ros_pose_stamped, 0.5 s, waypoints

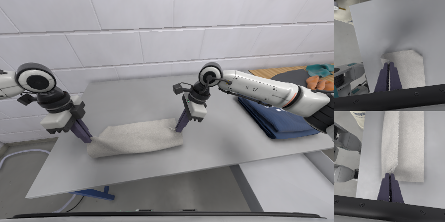R 420 -54 907, -12 30 -95, 99 8 -10, 3. L 365 318 918, -11 -1 -99, 98 15 -11, 5. Base. Head 0 48. Camera 149 0 1325, 67 0 -74, 0 -100 0
right_pose: {position: {x: 0.4198, y: -0.0536, z: 0.9066}, orientation: {x: -0.676, y: -0.719, z: -0.066, w: 0.148}}
right_gripper: {position: 0.0028}
left_pose: {position: {x: 0.3653, y: 0.3175, z: 0.9181}, orientation: {x: -0.652, y: -0.756, z: 0.042, w: 0.040}}
left_gripper: {position: 0.0046}
base: {forward: 0.0000, left: 0.0000, turn_left: 0.000}
head: {pan: -0.001, tilt: 0.839}

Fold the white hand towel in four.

right_pose: {position: {x: 0.4764, y: -0.0400, z: 0.8836}, orientation: {x: -0.748, y: -0.651, z: 0.001, w: 0.130}}
right_gripper: {position: 0.0000}
left_pose: {position: {x: 0.4228, y: 0.3272, z: 0.8928}, orientation: {x: -0.650, y: -0.753, z: 0.077, w: 0.067}}
left_gripper: {position: 0.0000}
head: {pan: 0.001, tilt: 0.838}
